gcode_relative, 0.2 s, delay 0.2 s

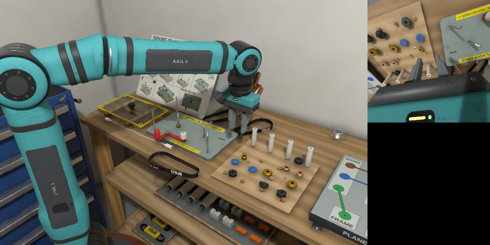R 465 -360 122, 1 0 -100, 25 97 0, 32. Camera -298 -589 612, 75 42 -51, 46 -89 -5

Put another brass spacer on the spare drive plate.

G91 G1 X0.3 Y0.0 Z-18.1
